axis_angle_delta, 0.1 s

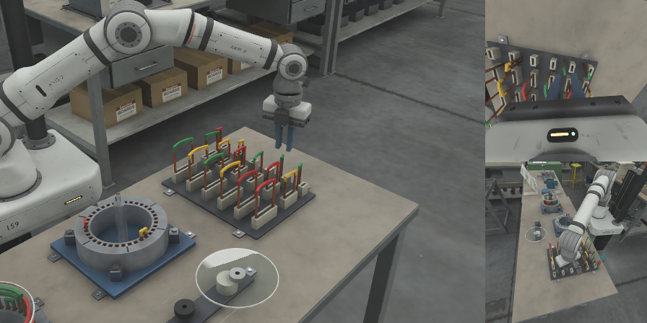R 465 561 974, 0 0 -100, 93 36 0, 19. Camera 1246 -345 1675, -60 59 -54, 68 73 3

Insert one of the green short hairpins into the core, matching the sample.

position: -0.3 0.1 -1.3; rotation: 0.00 0.00 1.00 2.1
